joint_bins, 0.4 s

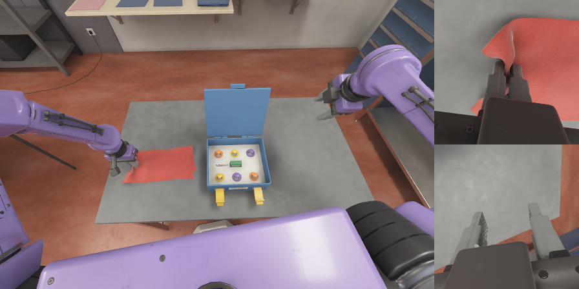R joints 145 102 51 129 -66 -111 -17, 425 -406 262, 37 -5 -93, 92 -14 37, 52. L joints 124 17 3 105 -23 -25 14, 459 285 14, 0 -3 -100, -15 -99 3, 9. Torso joints 837. Base. Head -10 60. Camera 114 -12 676, 49 -9 -87, -17 -98 0

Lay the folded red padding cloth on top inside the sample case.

128 129 129 129 128 127 128 142 135 127 128 133 129 127 129 15 128 128 128 128 128 128
